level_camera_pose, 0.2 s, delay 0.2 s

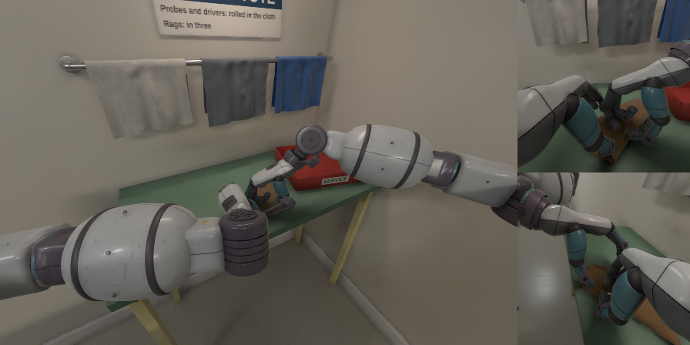R 17 418 423, -5 95 -29, -98 0 18, 7, tips 24 39 133, 27 77 135, 9 54 93. L -33 397 419, 23 80 56, 66 29 -69, 85, tips 21 -5 153, 30 -110 154, 6 -111 154. Base. Head -17 33. Camera 437, 0 54 84, 100 0 0
R504605356495595471402500518007t500500500i500500500m500500500 L492599355523580556566529431085t500500500i500500500m500500500 B500500500 E500500

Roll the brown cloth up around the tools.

R504606355495595471402500517007 L492599355523580556566529431086t499501500
